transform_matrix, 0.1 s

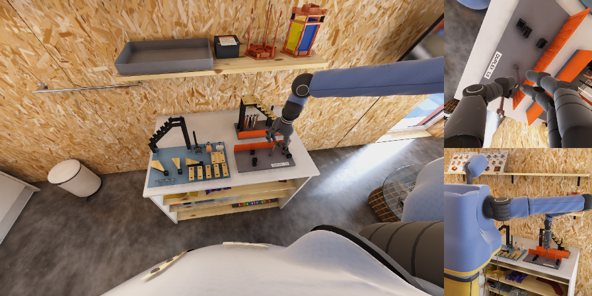R 656 -402 158, 9 0 -100, 89 45 8, 14, tips 0 -15 175, 15 24 178, -15 18 176. Head -9 52. Camera 131 -19 839, 61 -9 -79, -15 -99 0
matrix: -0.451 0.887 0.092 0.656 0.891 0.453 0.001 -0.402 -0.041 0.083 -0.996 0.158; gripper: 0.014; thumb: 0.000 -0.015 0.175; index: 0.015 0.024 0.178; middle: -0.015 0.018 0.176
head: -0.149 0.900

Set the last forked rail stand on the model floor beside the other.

matrix: -0.451 0.888 0.092 0.656 0.892 0.453 0.001 -0.402 -0.041 0.083 -0.996 0.158; gripper: 0.019; thumb: 0.000 -0.019 0.173; index: 0.015 0.025 0.178; middle: -0.015 0.022 0.175
head: -0.148 0.900
